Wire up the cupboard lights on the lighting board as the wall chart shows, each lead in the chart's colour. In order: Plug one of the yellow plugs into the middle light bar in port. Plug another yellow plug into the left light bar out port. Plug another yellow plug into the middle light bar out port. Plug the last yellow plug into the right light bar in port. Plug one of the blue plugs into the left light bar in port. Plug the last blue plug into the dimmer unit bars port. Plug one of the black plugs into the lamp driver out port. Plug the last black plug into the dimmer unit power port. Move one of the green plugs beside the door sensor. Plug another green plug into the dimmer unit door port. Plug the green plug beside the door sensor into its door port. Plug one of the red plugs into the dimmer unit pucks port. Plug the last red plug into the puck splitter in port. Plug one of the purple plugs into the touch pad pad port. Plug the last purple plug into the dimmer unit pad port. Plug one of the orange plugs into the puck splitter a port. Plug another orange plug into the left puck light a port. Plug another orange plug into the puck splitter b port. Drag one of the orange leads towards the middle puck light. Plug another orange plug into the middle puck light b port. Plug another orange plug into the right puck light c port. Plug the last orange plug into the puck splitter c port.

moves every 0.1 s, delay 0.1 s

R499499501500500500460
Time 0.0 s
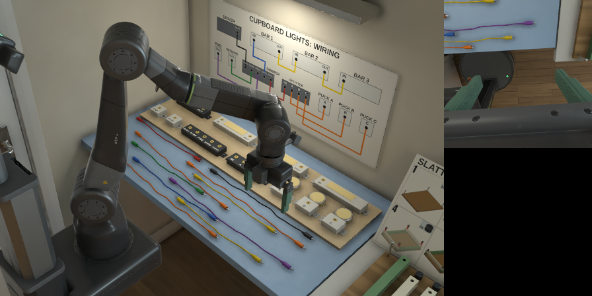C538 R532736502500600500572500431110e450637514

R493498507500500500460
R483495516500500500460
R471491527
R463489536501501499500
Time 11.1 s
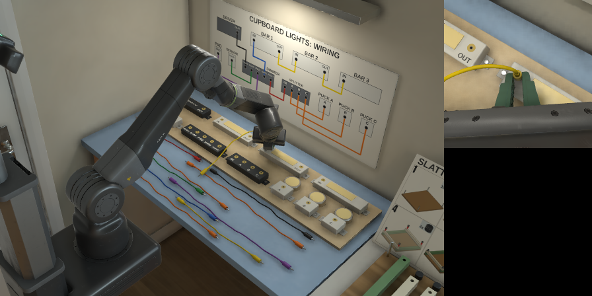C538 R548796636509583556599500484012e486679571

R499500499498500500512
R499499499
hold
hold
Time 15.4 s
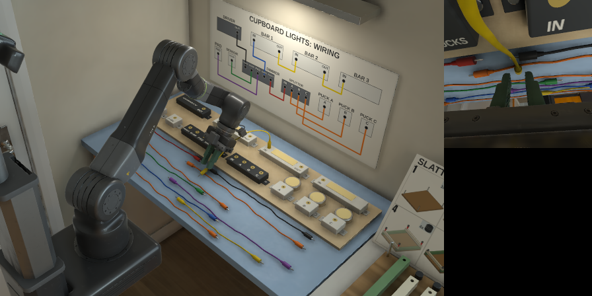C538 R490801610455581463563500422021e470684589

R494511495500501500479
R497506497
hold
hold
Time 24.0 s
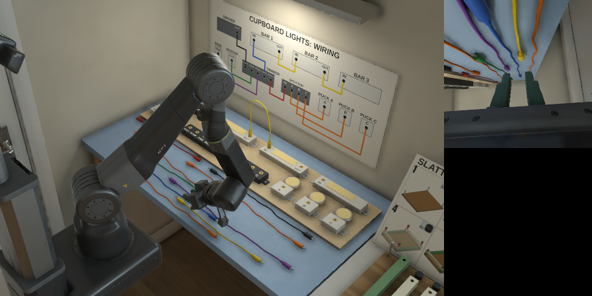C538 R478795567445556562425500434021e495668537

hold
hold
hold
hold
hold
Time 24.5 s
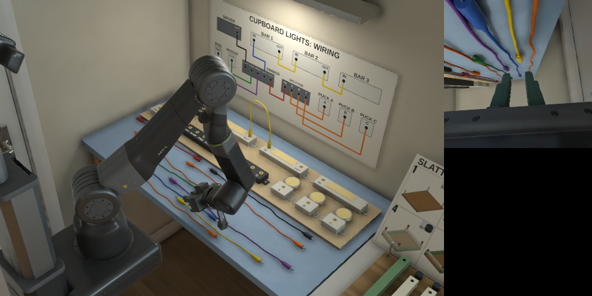C538 R478795567445556562425500434021e497669536

R498500501
hold
hold
hold
R491506506500498500500
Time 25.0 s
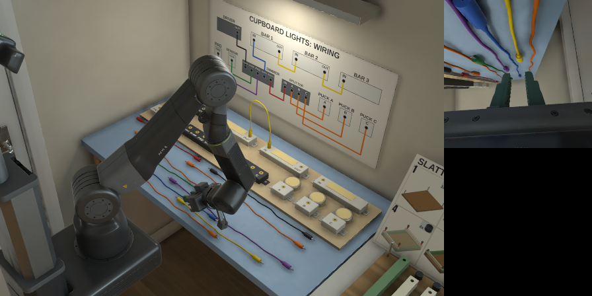C538 R478795567445556562425500434021e497669536

R484513512500497500500
R483517515500496500500
R486517513500497500500
R489515509
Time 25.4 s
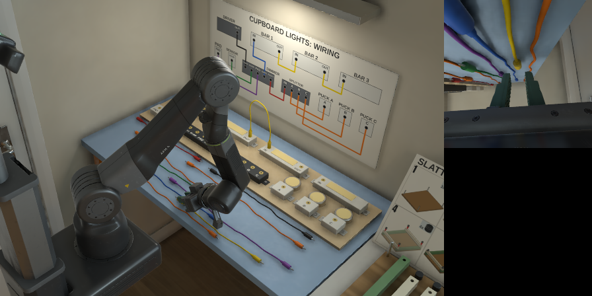C538 R472801572442556560428500431021e498673542

R493511504
R497506501
hold
R499501500500500500479
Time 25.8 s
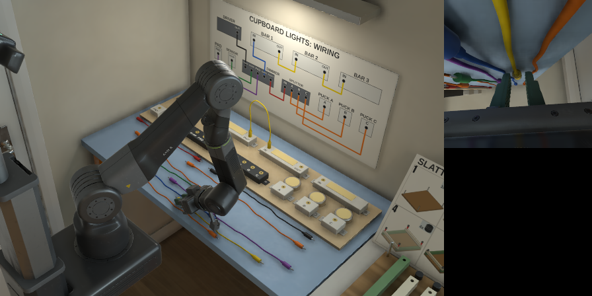C538 R470805574442556560428500430021e501678546

hold
hold
hold
hold
hold
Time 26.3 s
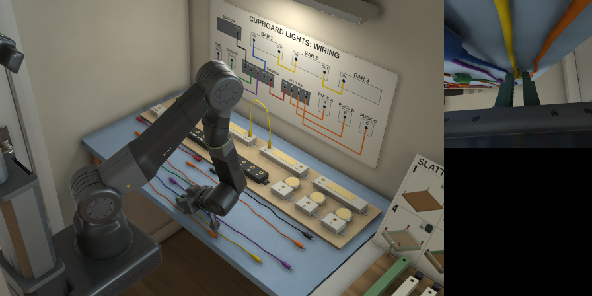C538 R470805574442555560428500431011e501678546

hold
hold
R505491497
R514481496499499499500
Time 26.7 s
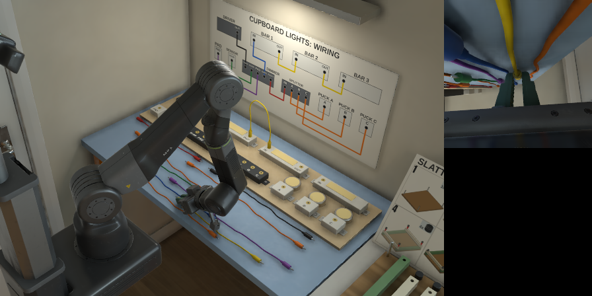C538 R470804574442555560428500431011e501678546

R524473495497494496500
R533471494494488493500
R543473494491482489500
R551478494489477485500
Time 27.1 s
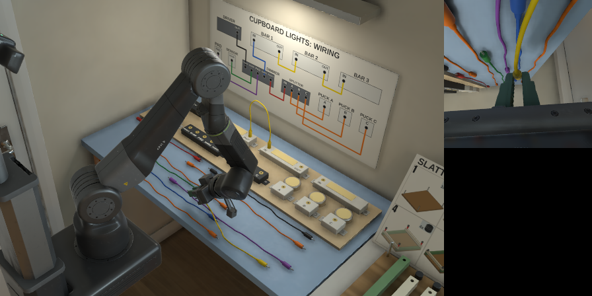C538 R483793572440563549437500422011e493667543

R552482494489474482500
R549486495491473480500
R545488495493472479500
R542490495495472478500
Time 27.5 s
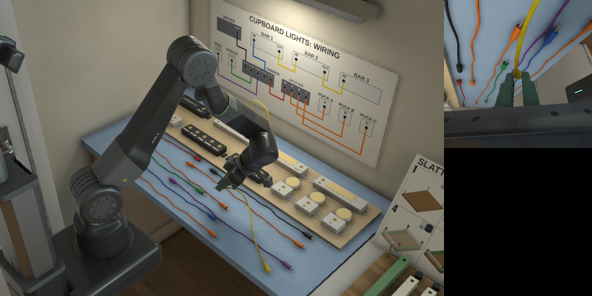C538 R505786569447583516471501404011e484661546

R540491495497473478500
R538492494500473478500
R537492494502472477500
R536492493504472477500
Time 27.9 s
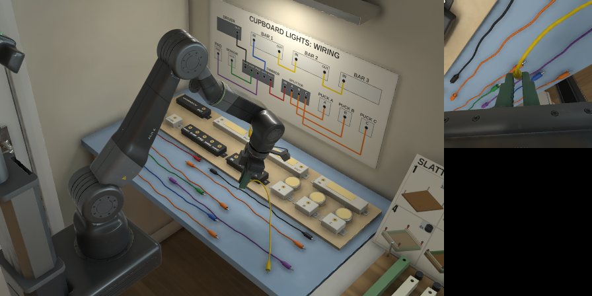C538 R522782567474597498511501401011e478658549

R536492492506472478500
R536492491508473480500
R537492490510473480500
R538492490512473481500
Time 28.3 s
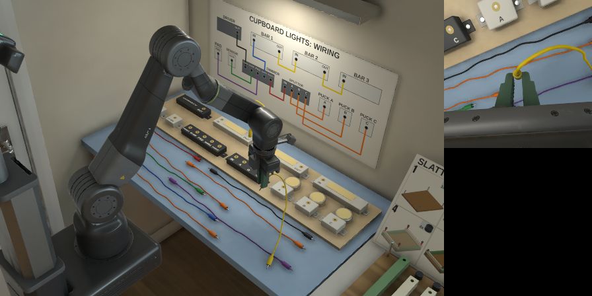C538 R538779564505600504550501414011e474654545

R538491499514473483500
R537492512515473484500
R534496530517473486500
R530499545518474488500
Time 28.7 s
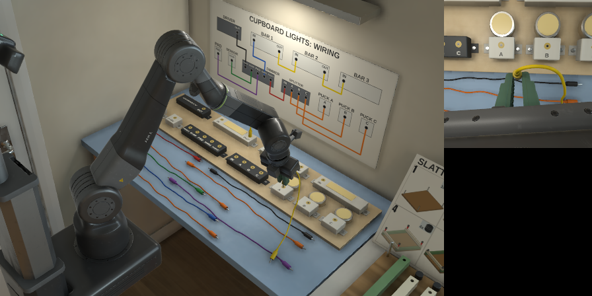C538 R555776567522593531581500441011e477653538

R527502556514480492500
R524503560509488496500
R521506561504494498500
R520509557
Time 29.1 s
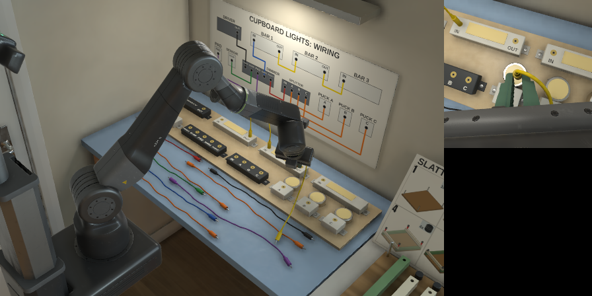C538 R568778593520583552593500464011e489665545

R516516546
R511523533
R505525518
R501522507
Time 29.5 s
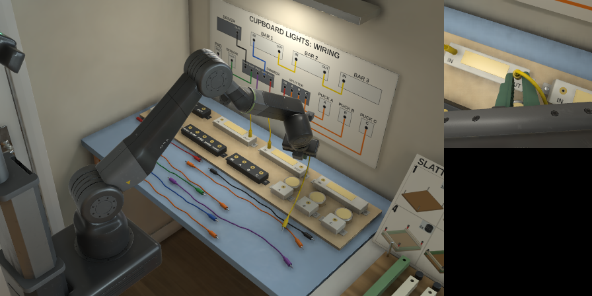C538 R574785608520583552593500464011e494674554

R499513502
hold
R498500500
hold
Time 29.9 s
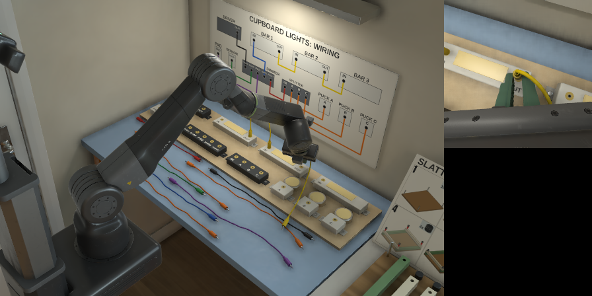C538 R574790609520583552593500464011e496678556

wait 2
R499501500
R499503500499500501500
R499504500
R499503500
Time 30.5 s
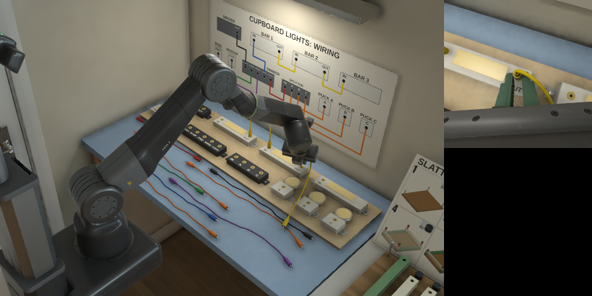C538 R574791609519584551593501464011e496679556

R499503499
R499504499
R499505500
R499506500
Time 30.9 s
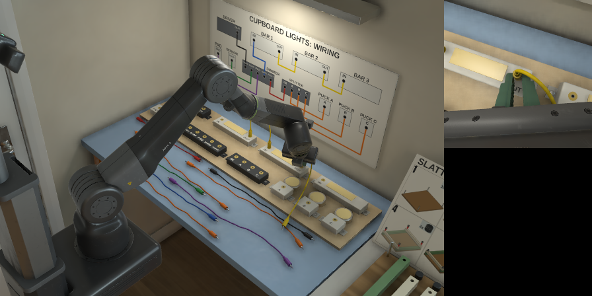C538 R574793609520584551593501464011e497680557

R499508500
R499510500
R499509500
R499511500
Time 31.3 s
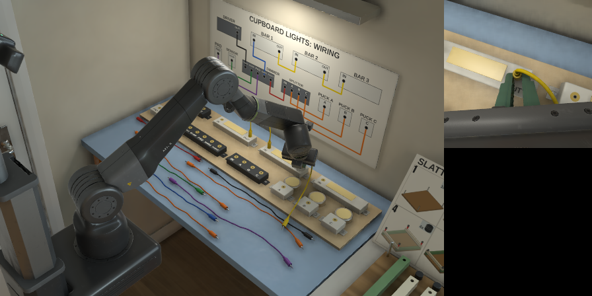C538 R574795609520583552593501464011e498681557

hold
R499507500
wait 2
R499503499
R499500499499500500512
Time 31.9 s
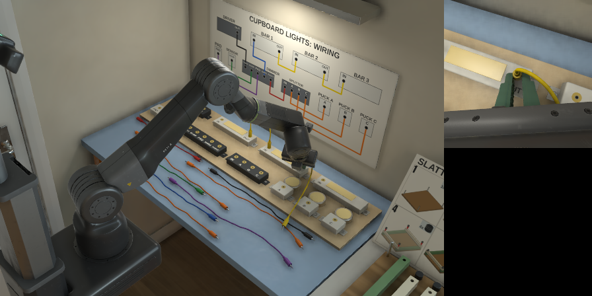C538 R574796609520583552593501464011e499682557

R499499499
hold
hold
R497496499
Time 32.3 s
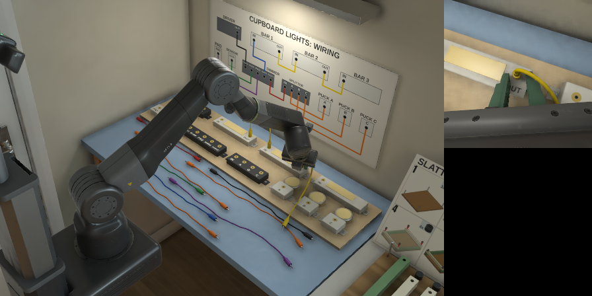C538 R574796609520583552593501464023e498682557

R494486491
R491475479
R485473462
R479478448
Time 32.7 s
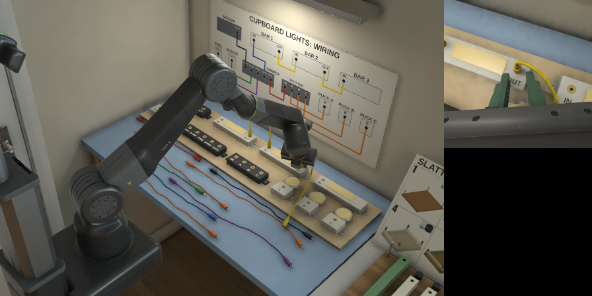C538 R572791605520583551593500464023e496676554

R476484441
R475488441497500502500
R478493448486500506500
R482496457474501511497
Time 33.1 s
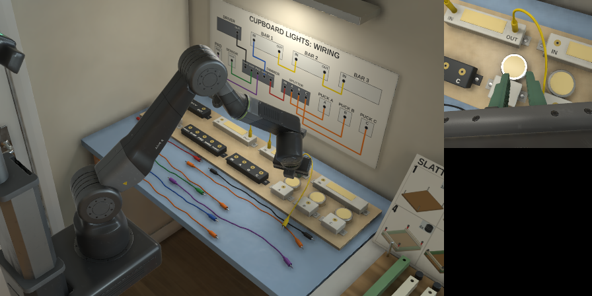C538 R563783581519584550593500464023e490663540

R486499466467502513500
R490500470465502513500
R493505473465501514500
R496510477466502514500
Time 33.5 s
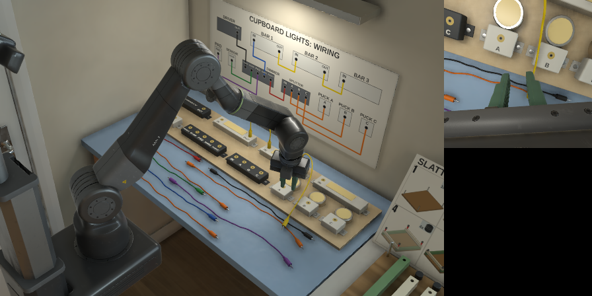C538 R557782565503599510592501462021e487662544

R501518485466502513500
R505523493468501513500
R507525498473501511500
R506523499479501508500
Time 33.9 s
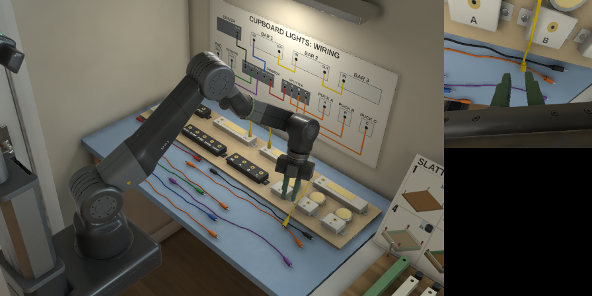C538 R557791558481589459591501459020e500686560

R503514499488500505500
R500505500496500502500
R499499500
hold
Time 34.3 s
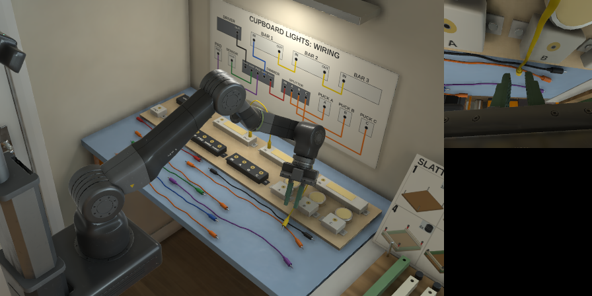C538 R559796558475581447591500459020e503694563

R498500499
R495503489498503501500
R492506479496507501500
R491511478497506501500
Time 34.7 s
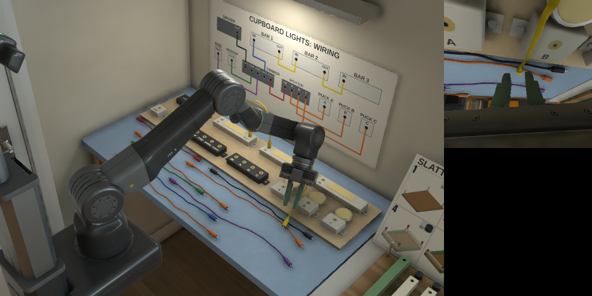C538 R558796556474580446590500457020e503694563

R491515483498503501500
R493515489
R495512493
R497506497
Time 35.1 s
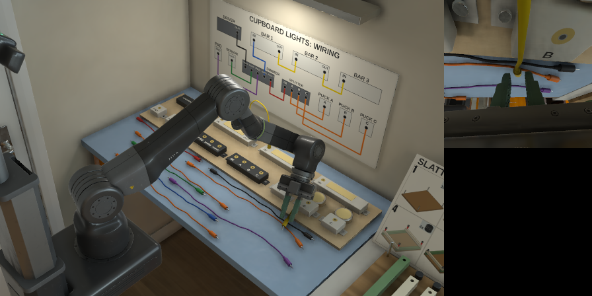C538 R555802548470578445588500452020e506696560

hold
hold
R499499500500501500479
hold
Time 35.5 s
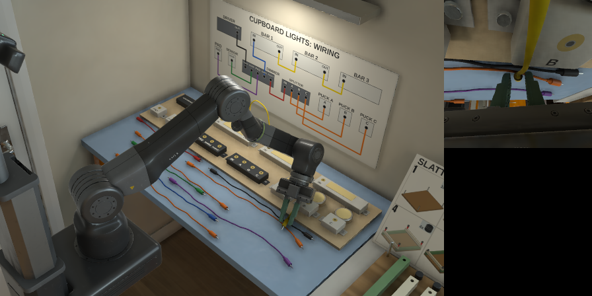C538 R555804548470578445588500452020e506697560

R499499500500500500500
hold
hold
hold
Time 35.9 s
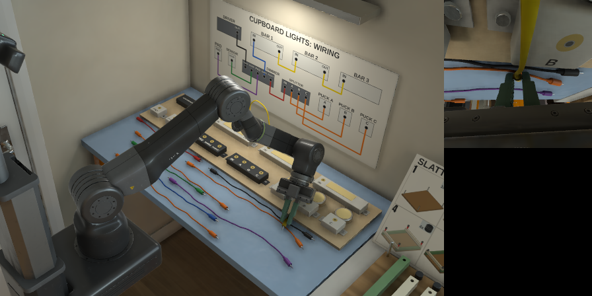C538 R555804548469578445587500451012e506697560

hold
hold
R499488501501500499500
R499476503503500498500
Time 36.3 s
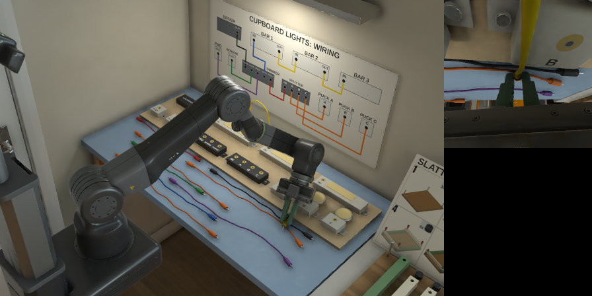C538 R555802548470578445587500451012e506696560

R500466506510501494500
R501462509517501490500
R501461514523502487500
R502464519527502485500
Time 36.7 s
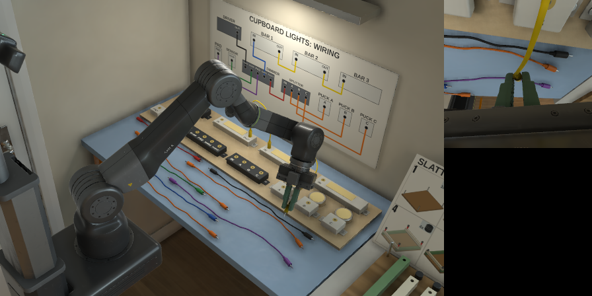C538 R555789551478589461587499451012e500682555

R506471523528502483500
R510479524529502483500
R514486524529502483500
R517490523529502483500
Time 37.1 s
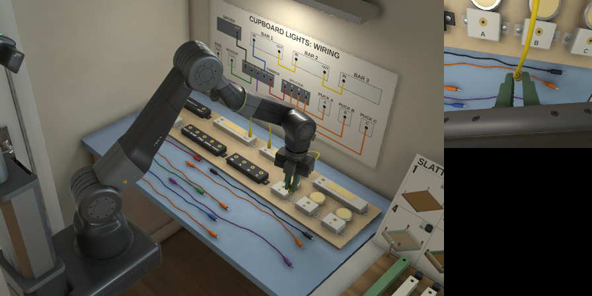C538 R560778562504600507585500447012e486661543

R521493524528502482500
R526496527527502482500
R533500532521502486500
R540503538514501491500
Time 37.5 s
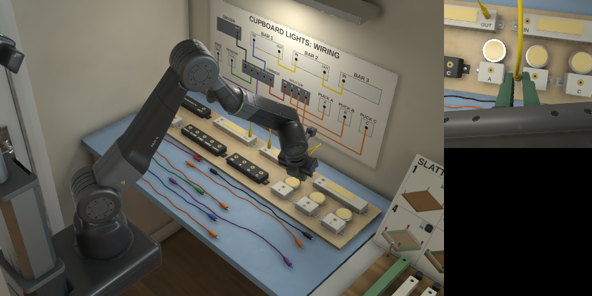C538 R569776572526588540583500445012e486659538

R541507541507500496500
R539511540
R530518532
R520525522
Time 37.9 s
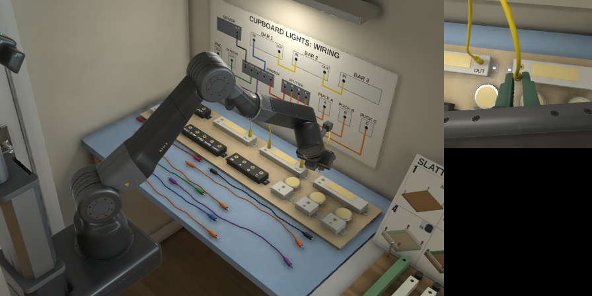C538 R587780589531583547583500445012e495671544

R509525511
R502521504
R499512501
hold
